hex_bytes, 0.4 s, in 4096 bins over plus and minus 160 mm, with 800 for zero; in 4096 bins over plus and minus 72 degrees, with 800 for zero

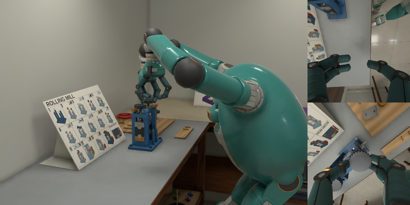R -31 362 1689, 1 100 2, 85 -1 53, 42, tips 0 -27 144, 12 33 146, -12 30 146. L 0 294 1386, 0 100 -1, 90 -1 -43, 34, tips 0 26 130, 12 -25 130, -12 -25 130. Base. Camera 1369, 0 22 98, 100 1 0

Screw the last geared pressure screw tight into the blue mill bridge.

7FA8098007FA7FF91CC9B800800800800800800800800800800800800800800800BA1800800800800800800800800800800800800
